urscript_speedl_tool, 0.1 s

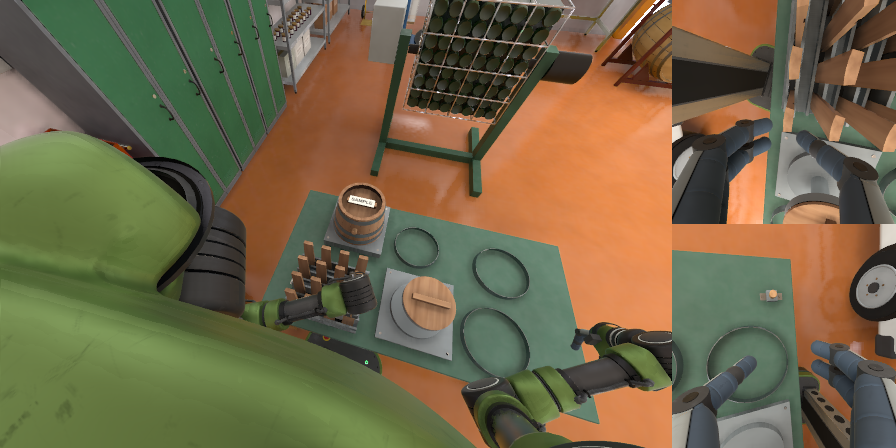R 694 739 -10, 11 94 -33, -26 -30 -92, 59, tips 0 -39 145, 12 37 146, -12 37 146. L 55 768 146, -6 98 -21, 26 22 94, 26, tips 0 22 146, 12 -21 146, -12 -21 146. Base. Camera 1004, 0 86 51, 100 0 0

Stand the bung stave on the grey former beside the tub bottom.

speedl(in_tool([0.000, 0.000, 0.000, 0.00, 0.00, 0.00]), a=5) # right
rq_move(135) # right
set_thumb([0.000, 0.000, 0.000]) # right
set_index([0.000, 0.000, 0.000]) # right
set_middle([0.000, 0.000, 0.000]) # right
speedl(in_tool([0.005, 0.012, 0.120, 0.00, 0.00, 0.00]), a=5) # left
rq_move(202) # left
set_thumb([0.000, 0.000, 0.000]) # left
set_index([0.000, 0.000, 0.000]) # left
set_middle([0.000, 0.000, 0.000]) # left
set_base([0.000, 0.000, 0.00])
